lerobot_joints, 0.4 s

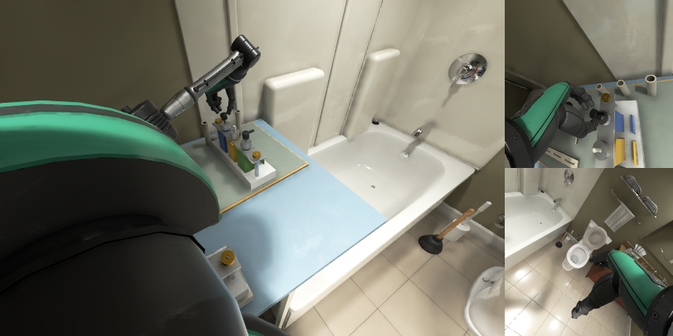R joints 95 71 -40 93 80 -108 16, 423 -420 512, 0 0 -100, 100 0 0, 96, tips 15 -12 123, 21 106 124, 4 106 125, -13 107 122, -28 104 102. L joints 42 64 -20 75 25 -114 95, 413 640 214, 0 1 -100, 42 -91 -1, 26, tips 15 -27 124, 24 -67 125, 6 -68 125, -10 -40 66, -21 -38 59. Torso joints 352. Base. Head 50 42. Camera 69 64 554, 46 57 -69, 76 -65 -3
{"right_j1.pos": 95.4, "right_j2.pos": 71.4, "right_j3.pos": -40.3, "right_j4.pos": 93.1, "right_j5.pos": 80.4, "right_j6.pos": -108.0, "right_j7.pos": 15.7, "right_grip.pos": 100, "right_thumb_x.pos": 14.9, "right_thumb_y.pos": -12.0, "right_thumb_z.pos": 123.1, "right_index_x.pos": 21.1, "right_index_y.pos": 105.6, "right_index_z.pos": 124.2, "right_middle_x.pos": 3.9, "right_middle_y.pos": 106.3, "right_middle_z.pos": 125.3, "right_ring_x.pos": -12.6, "right_ring_y.pos": 106.7, "right_ring_z.pos": 121.6, "right_little_x.pos": -28.2, "right_little_y.pos": 104.4, "right_little_z.pos": 102.2, "left_j1.pos": 42.3, "left_j2.pos": 64.2, "left_j3.pos": -19.8, "left_j4.pos": 74.9, "left_j5.pos": 25.2, "left_j6.pos": -114.3, "left_j7.pos": 95.1, "left_grip.pos": 27, "left_thumb_x.pos": 15.0, "left_thumb_y.pos": -26.5, "left_thumb_z.pos": 123.8, "left_index_x.pos": 23.7, "left_index_y.pos": -67.2, "left_index_z.pos": 125.1, "left_middle_x.pos": 6.2, "left_middle_y.pos": -67.9, "left_middle_z.pos": 125.1, "left_ring_x.pos": -10.3, "left_ring_y.pos": -40.2, "left_ring_z.pos": 65.9, "left_little_x.pos": -21.4, "left_little_y.pos": -38.3, "left_little_z.pos": 58.8, "t1.pos": 351.6, "forward.pos": 0.0, "left.pos": 0.0, "turn_left.pos": 0.0, "pan.pos": 49.6, "tilt.pos": 42.1}

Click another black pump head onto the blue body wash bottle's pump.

{"right_j1.pos": 95.4, "right_j2.pos": 71.5, "right_j3.pos": -40.3, "right_j4.pos": 93.1, "right_j5.pos": 80.5, "right_j6.pos": -108.0, "right_j7.pos": 15.7, "right_grip.pos": 100, "right_thumb_x.pos": 14.9, "right_thumb_y.pos": -12.0, "right_thumb_z.pos": 123.1, "right_index_x.pos": 21.1, "right_index_y.pos": 105.6, "right_index_z.pos": 124.2, "right_middle_x.pos": 3.9, "right_middle_y.pos": 106.3, "right_middle_z.pos": 125.3, "right_ring_x.pos": -12.6, "right_ring_y.pos": 106.7, "right_ring_z.pos": 121.6, "right_little_x.pos": -28.2, "right_little_y.pos": 104.3, "right_little_z.pos": 102.2, "left_j1.pos": 42.5, "left_j2.pos": 64.3, "left_j3.pos": -21.2, "left_j4.pos": 75.9, "left_j5.pos": 23.3, "left_j6.pos": -115.0, "left_j7.pos": 95.5, "left_grip.pos": 27, "left_thumb_x.pos": 15.2, "left_thumb_y.pos": -26.4, "left_thumb_z.pos": 123.8, "left_index_x.pos": 23.7, "left_index_y.pos": -67.3, "left_index_z.pos": 125.1, "left_middle_x.pos": 6.1, "left_middle_y.pos": -67.1, "left_middle_z.pos": 125.0, "left_ring_x.pos": -10.4, "left_ring_y.pos": -40.2, "left_ring_z.pos": 65.6, "left_little_x.pos": -21.2, "left_little_y.pos": -39.3, "left_little_z.pos": 59.3, "t1.pos": 351.6, "forward.pos": 0.0, "left.pos": 0.0, "turn_left.pos": 0.0, "pan.pos": 49.5, "tilt.pos": 42.0}
